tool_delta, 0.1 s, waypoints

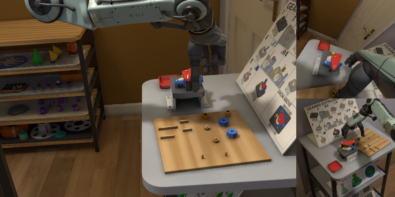R 126 366 835, 0 100 0, 46 0 89, 103, tips 19 -5 149, 31 117 150, 9 117 150, -13 48 80. Camera 483, -3 45 89, 100 7 0

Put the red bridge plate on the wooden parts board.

R528525485500500503499t500500500i500500500m500500500r500500499
